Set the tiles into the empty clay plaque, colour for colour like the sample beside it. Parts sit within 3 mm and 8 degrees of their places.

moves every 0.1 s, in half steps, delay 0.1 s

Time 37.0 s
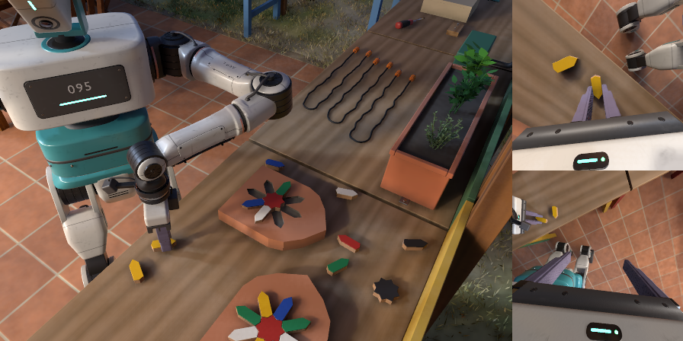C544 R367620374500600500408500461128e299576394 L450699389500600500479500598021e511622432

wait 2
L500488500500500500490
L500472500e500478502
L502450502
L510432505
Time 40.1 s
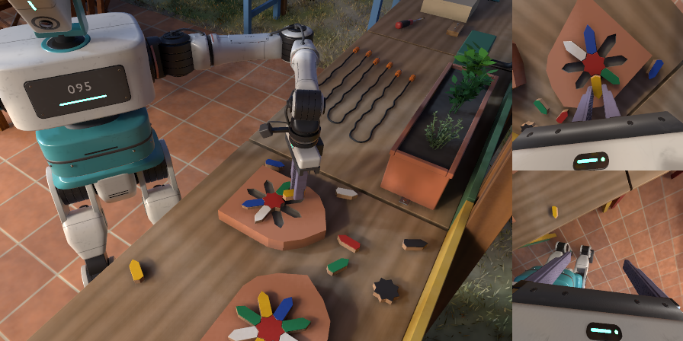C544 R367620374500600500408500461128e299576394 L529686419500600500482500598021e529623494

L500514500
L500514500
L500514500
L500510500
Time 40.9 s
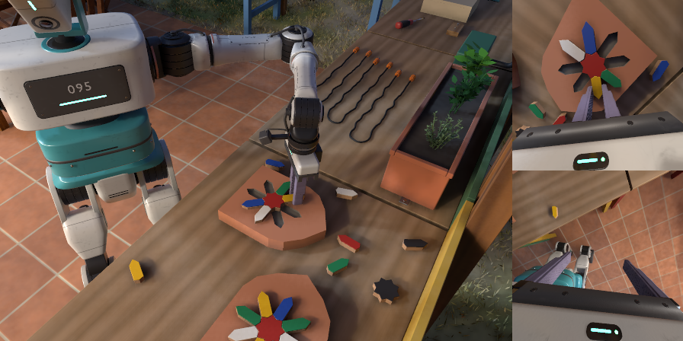C544 R367620374500600500408500461128e299576394 L529691419500600500482500598021e529624494

hold
hold
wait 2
L500490500
L504476500498502500512
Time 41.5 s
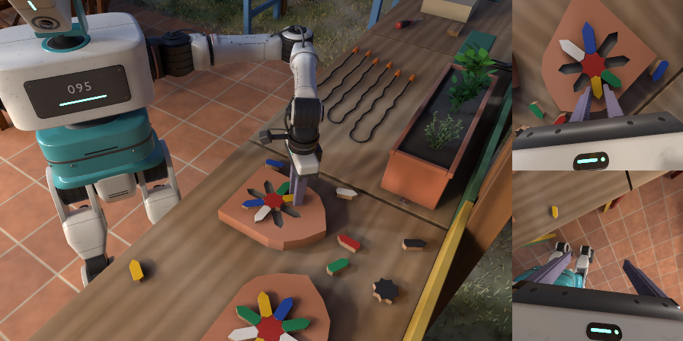C544 R367620374500600500408500461128e299576394 L529691419500600500482500598028e529624494

L524464506498506500500
L549460516500512500500
L578468524502520500500
L598482530502526500500
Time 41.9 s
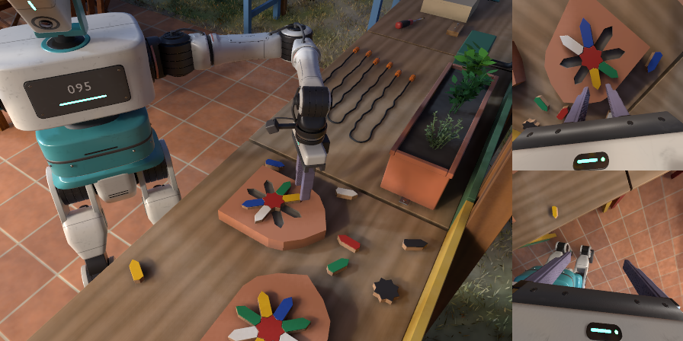C544 R367620374500600500408500461128e299576394 L534684421500600499487501599040e529623496

L606498532500530500500
L604510534500532500500e498496500
L588522529500532498500e498494496
L565528519500528498500
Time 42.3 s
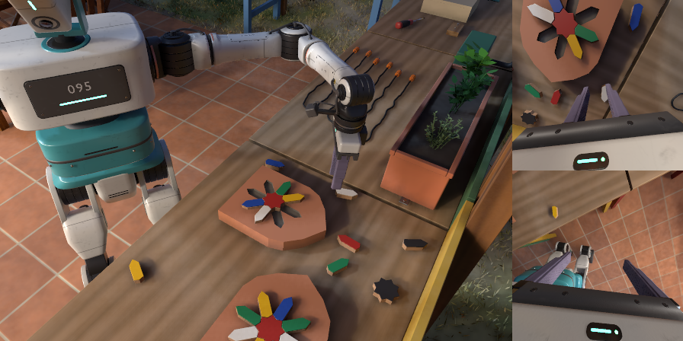C544 R367620374500600500408500461128e299576394 L556683428499600500509500600040e529623497

L537526509500520498500
L516522503500512498500
L506514502
L502504502500502498500
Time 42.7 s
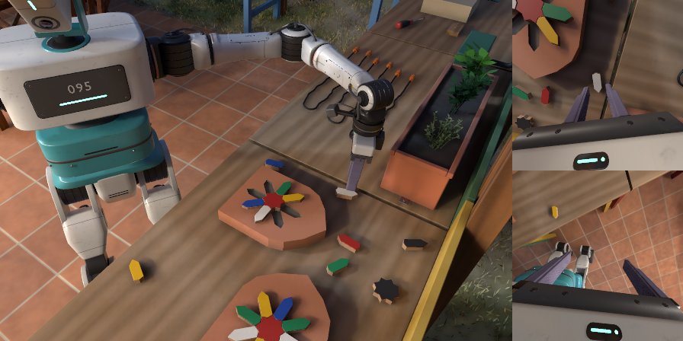C544 R367620374500600500408500461128e299576394 L566688430499600500525500597040e529623496

hold
hold
L500514496
L498530496
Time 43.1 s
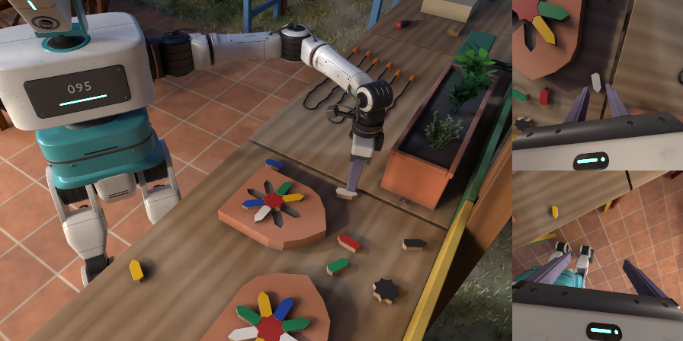C544 R367620374500600500408500461128e299576394 L566689431500600500526500597040e529623496

L498536498
L500534500
L500526500
L500520500500500500474
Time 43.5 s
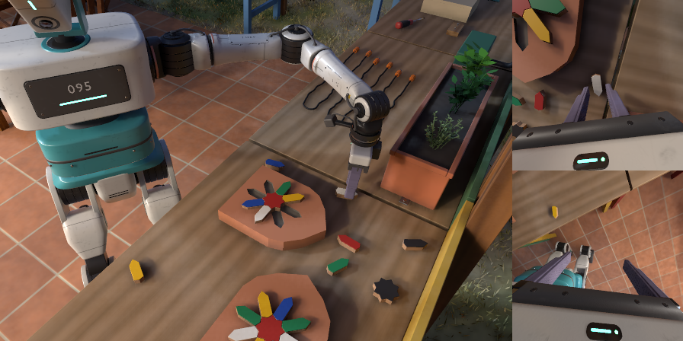C544 R367620374500600500408500461128e299576394 L566696430500600500526500597040e529624495

L500512500
hold
hold
L500500500
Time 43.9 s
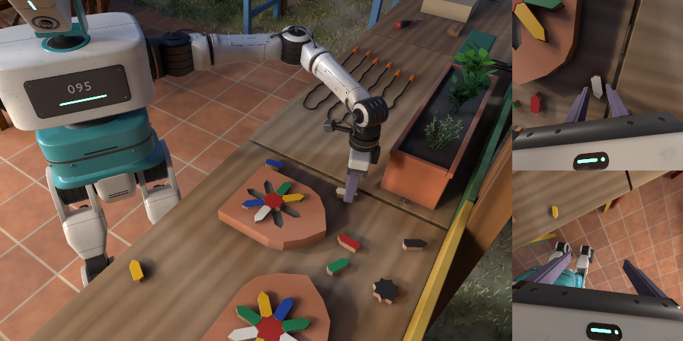C544 R367620374500600500408500461128e299576394 L566699430500600500526500597040e529625495

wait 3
L500500500500500500490
hold
hold
L500488500
L500474500500498500500
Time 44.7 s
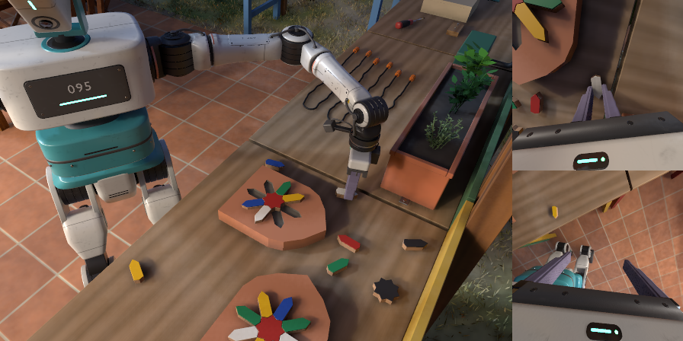C544 R367620374500600500408500461128e299576394 L566698430500600500526500597021e529625495

L498452500500488500500
L494436500500476500500
L476438500500458500500
L456450501500440500500
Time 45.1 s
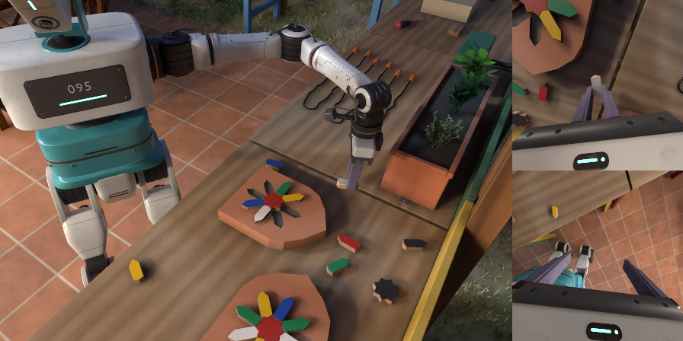C544 R367620374500600500408500461128e299576394 L565687430500600499512501599021e529623496

L440464501500432500500
L432474503500430502500
L428482503500430502500
L428490503500430502500
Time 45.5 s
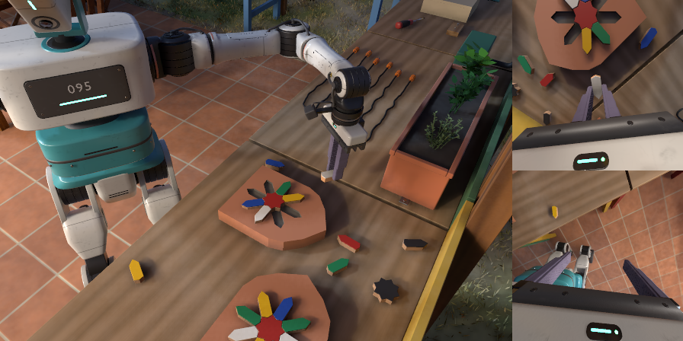C544 R367620374500600500408500461128e299576394 L553680430501600500468501595021e528623501

L428494501500430502500
L426496502500430502500
L426500502500430502500
L428504503500430502500
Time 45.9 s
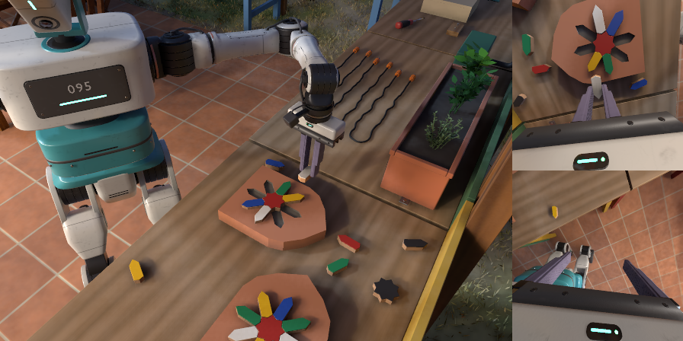C544 R367620374500600500408500461128e299576394 L535678431501600500420501560021e527624504

L428508503500428502500
L428512501500430502500
L432520501500434502500
L442526502500442502500
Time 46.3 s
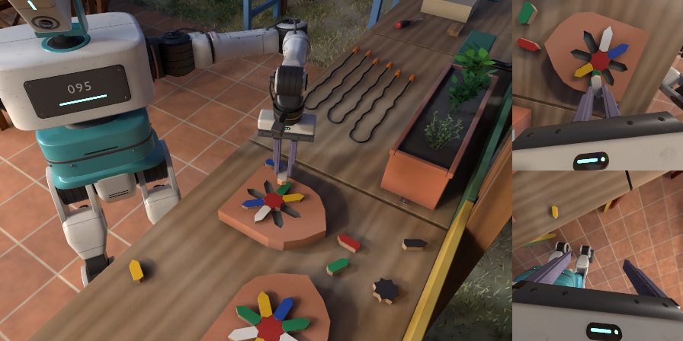C544 R367620374500600500408500461128e299576394 L519680431501600500401501511021e527624505

L462526501500458502500
L482520501500474502500
L494512500500486500500
hold
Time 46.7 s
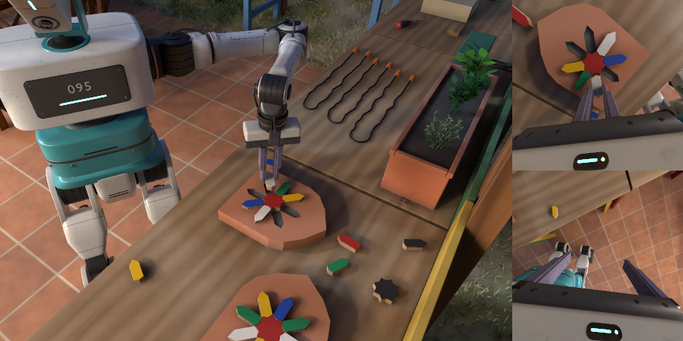C544 R367620374500600500408500461128e299576394 L512685431500600500401500484021e527624505

hold
hold
L502500498
L500502494500498500500
L500506496
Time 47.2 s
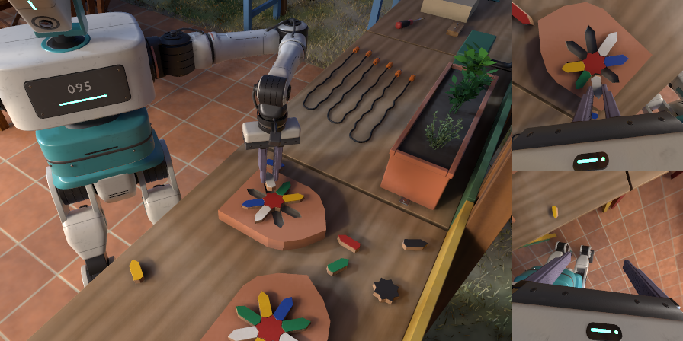C544 R367620374500600500408500461128e299576394 L512686431500600500402500482021e527624505

L500510498
L500512500
L500514500
L500514500
